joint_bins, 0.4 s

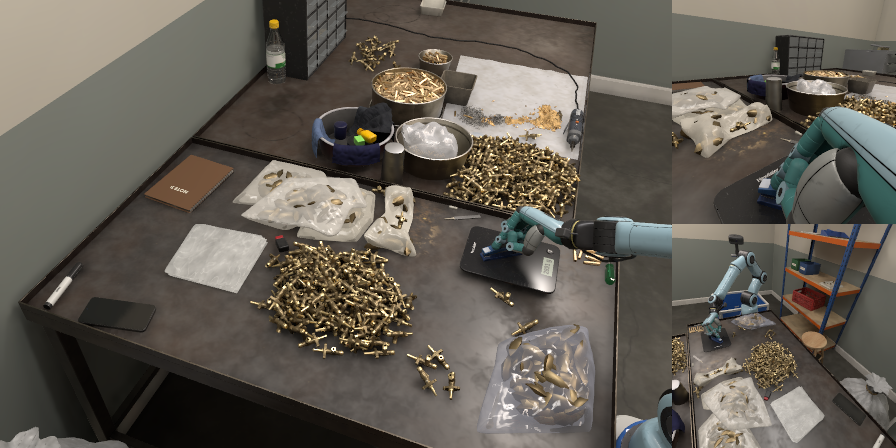R joints 58 -47 82 94 99 29 -78, 655 -354 800, 59 16 -79, 55 -80 24, 0, tips 25 52 95, 21 56 148, 7 52 89, -12 48 79, -26 46 71. Camera 671 722 1737, 26 -71 -66, -93 -36 2

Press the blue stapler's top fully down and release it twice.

128 129 124 129 125 128 131 0 128 128 128 128 129 128 128 128 128 128 128 128 128 128 128
